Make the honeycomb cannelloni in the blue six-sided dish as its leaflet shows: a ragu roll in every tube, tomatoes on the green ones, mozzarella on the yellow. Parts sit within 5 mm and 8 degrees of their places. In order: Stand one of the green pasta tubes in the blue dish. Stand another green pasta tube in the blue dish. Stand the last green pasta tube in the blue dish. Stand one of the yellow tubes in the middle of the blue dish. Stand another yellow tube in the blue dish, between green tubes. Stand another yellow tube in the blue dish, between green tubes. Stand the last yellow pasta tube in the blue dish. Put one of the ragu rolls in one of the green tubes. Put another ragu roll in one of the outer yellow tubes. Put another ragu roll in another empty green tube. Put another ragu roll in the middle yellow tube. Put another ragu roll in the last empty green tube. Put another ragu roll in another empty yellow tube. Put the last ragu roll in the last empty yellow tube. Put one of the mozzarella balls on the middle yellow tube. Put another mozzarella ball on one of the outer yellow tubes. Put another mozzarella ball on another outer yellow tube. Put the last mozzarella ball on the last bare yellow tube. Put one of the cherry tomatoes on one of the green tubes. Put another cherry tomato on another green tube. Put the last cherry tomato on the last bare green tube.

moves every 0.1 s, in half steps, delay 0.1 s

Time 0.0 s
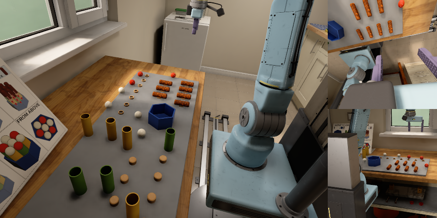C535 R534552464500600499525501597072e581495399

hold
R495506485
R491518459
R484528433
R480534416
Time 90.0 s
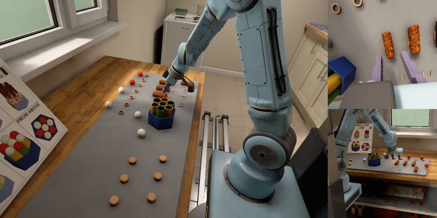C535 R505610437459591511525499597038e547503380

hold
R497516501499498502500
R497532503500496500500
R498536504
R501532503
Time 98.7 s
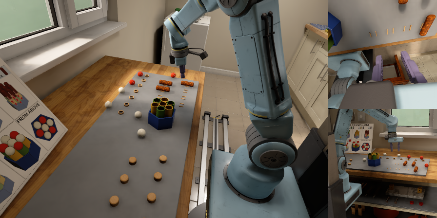C535 R527591440517599502516495599038e539503369

R545536590506504539500e515512569
R544532587506504537500e520516573
R541532584505506535500
R537536578504506536500
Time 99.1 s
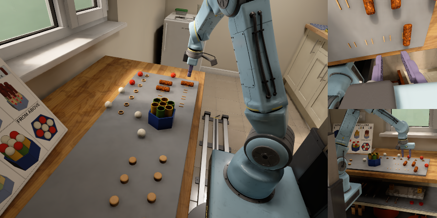C535 R536599459489599506521496598038e544507386

R531540567504504536500
R520542545505502535500
R507540525505502530500
R501532509504502521500
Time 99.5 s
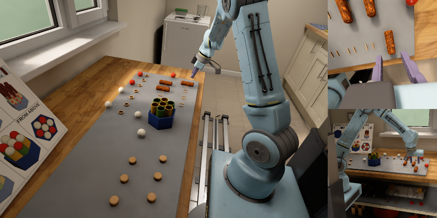C535 R541607470465593510524499597038e553511400

R497520501501502513500
R498508499
hold
R498502499502500501500
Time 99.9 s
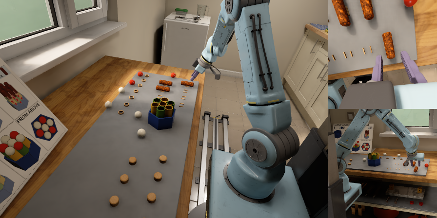C535 R541610470459591511525500597038e555512402

hold
R500500500
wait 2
R501516503498498499500
R500532504498496499500
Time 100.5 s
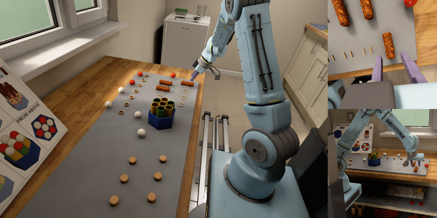C535 R541610470459591511525499597038e555512403

R500538504
R499532502
R501528503
R501522503
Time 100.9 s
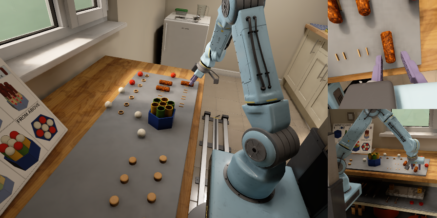C535 R541618471459591510524500597038e554516407

R501512503
R500504504
hold
hold
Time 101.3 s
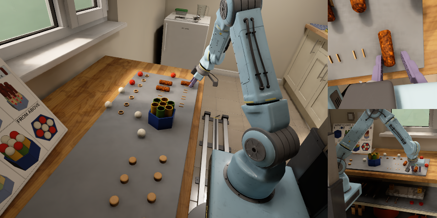C535 R541620472459591510524500597038e554517409

R500500500500498500484
hold
hold
hold
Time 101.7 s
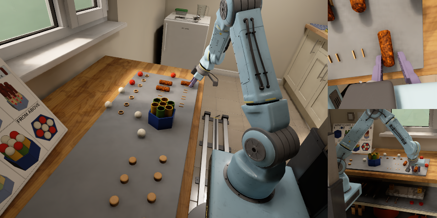C535 R541620472459591510523500597023e554517409

hold
R500496500499502491500
R500490500497502481500
R497486501494500472500
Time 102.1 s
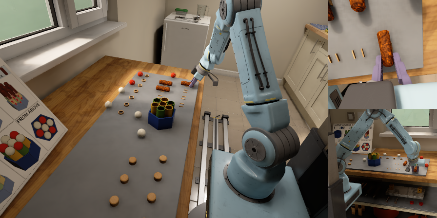C535 R541620472463593509524499597022e551517407

R499486502492500467500e437512480
R496486500491500464500
R496484500491500464500
R496486500492500462500
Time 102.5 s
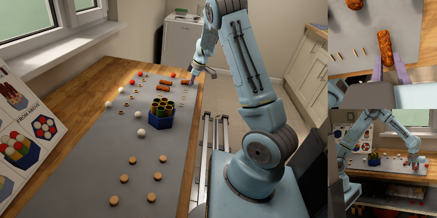C535 R541616472491600503524499597022e538520403

R495488502492500462500
R492488503489500463500
R493488501489500463500
R491490501491500464500
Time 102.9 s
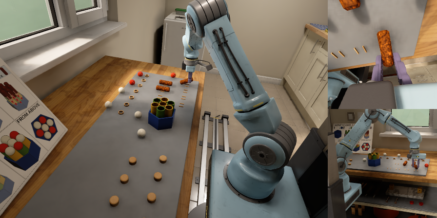C535 R540613472516599496524500597022e526527402

R488490502491500464500
R490490503491500464500
R488492502491500464500e452552502
R488492504491498464500
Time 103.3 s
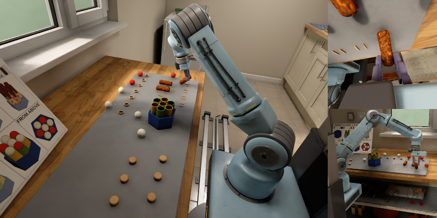C535 R538611472542590490524500597022e515536402

R485492505491498464500
R488494504491500464500
R487490501491500464500
R490462494493500475500
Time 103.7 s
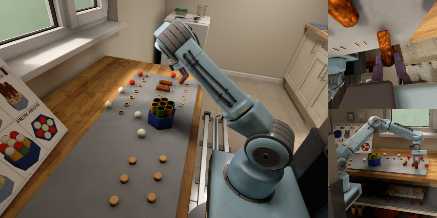C535 R535609473565574485523500597022e508548404

R491432481497498486500
R485432453499492491500
R472450426499486491500e475454414
R468466409500484489500e471458397
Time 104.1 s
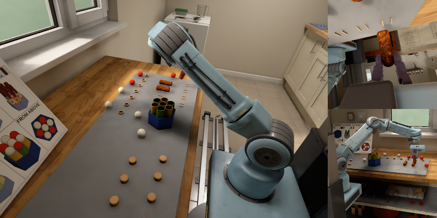C535 R531597466574566486519499598022e505541392

R468478405500484489500e475464397
R467484402500484489500e482466395
R466484404500484489500e489470400
R468484405499484491500e495474401
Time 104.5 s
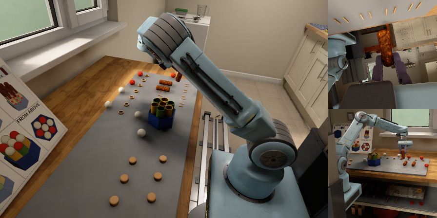C535 R524592445580560496506497600022e501533369

R467486402499486491500
R467486402500486489500
R466484404500484489500
R466484404500484489500
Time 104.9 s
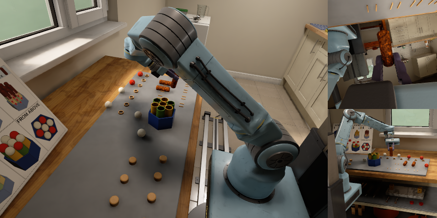C535 R517588424584554506494497600022e502528349

R465484401498484488500e514488413
R466484404498484488500e514494417
R466486404500484489500e519494421
R469488412499486491500e521496433
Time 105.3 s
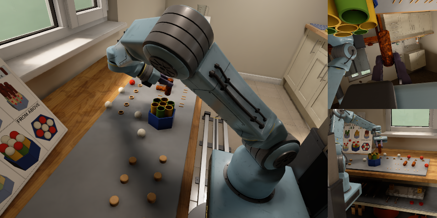C535 R509584402587547517481498598022e506525330

R474492427499488491500e518500447
R482504449e506506466
R489516474499498497500
R497514492
